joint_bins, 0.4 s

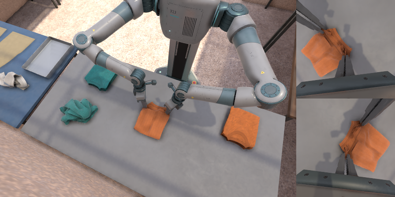R joints 84 32 -103 117 66 -67 -24, 551 -72 30, 19 17 -97, 89 38 25, 7. L joints 91 33 -113 120 66 -60 -25, 540 86 32, 20 -18 -96, -85 46 -26, 3. Torso joints 694. Base. Camera 863 145 979, -35 -21 -91, -39 92 -6

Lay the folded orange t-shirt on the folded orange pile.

128 128 128 128 128 128 128 15 132 128 125 128 133 131 123 47 127 128 128 128
